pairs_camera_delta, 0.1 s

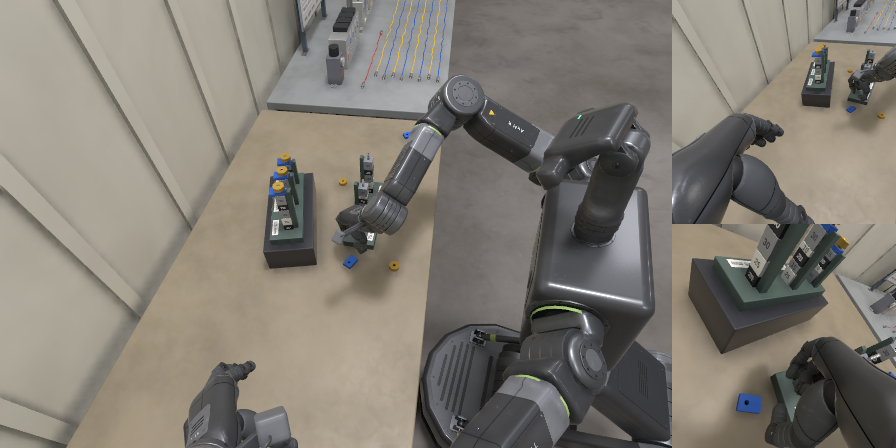R 40 45 984, 5 64 76, -53 -63 57, 19, tips 17 23 106, 17 71 108, 6 43 74, -10 41 66, -22 39 59. L -92 238 509, 41 36 84, 59 59 -55, 96, tips 15 12 123, 21 -106 124, 4 -106 125, -13 -107 122, -28 -104 102. Base. Camera 871, -8 -63 -77

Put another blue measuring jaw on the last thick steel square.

R: position x=-1 y=+22 z=+12 rotation rx=-0.6 ry=-5.1 rz=-7.5 grip=+1 thumb thumb_x=-1 thumb_y=-1 thumb_z=+0 index index_x=+0 index_y=+0 index_z=+0 middle middle_x=+0 middle_y=+0 middle_z=+0 ring ring_x=+0 ring_y=+0 ring_z=+0 little little_x=+0 little_y=+0 little_z=-1 | L: position x=+0 y=+0 z=+0
